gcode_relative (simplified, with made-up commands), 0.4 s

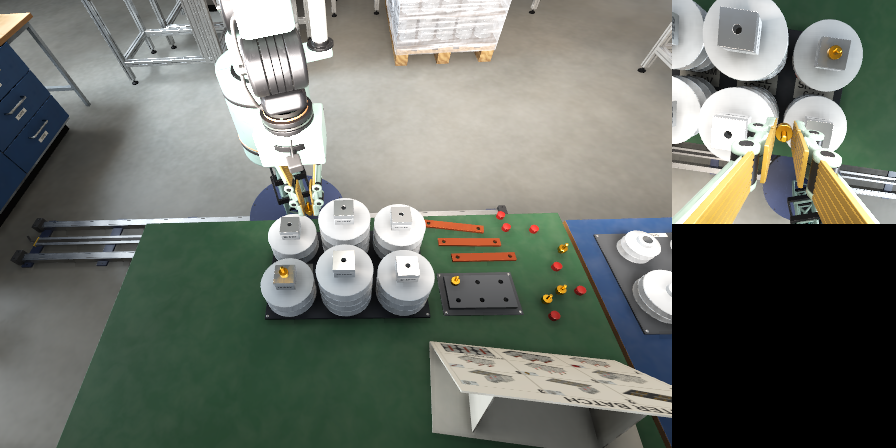R 591 -15 246, 1 2 -100, -33 -94 -2, 21. Base. Camera 1078 -78 852, -56 14 -82, 32 94 -6

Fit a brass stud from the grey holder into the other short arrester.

G91 G1 X-34.5 Y-40.9 Z-14.7 A0.0 B0.0 C0.0 S1.9
